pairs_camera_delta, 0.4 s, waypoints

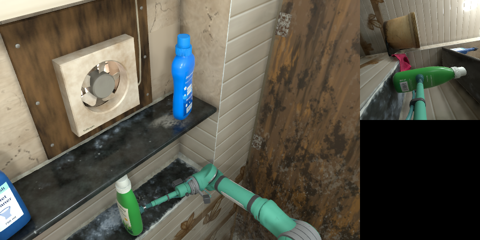R -147 315 1044, -86 31 -41, 1 -78 -62, 0. Camera 1009, 1 -78 -62

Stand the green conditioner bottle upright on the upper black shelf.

position x=+2 y=-4 z=-5 rotation rx=-0.5 ry=-0.7 rz=+0.9
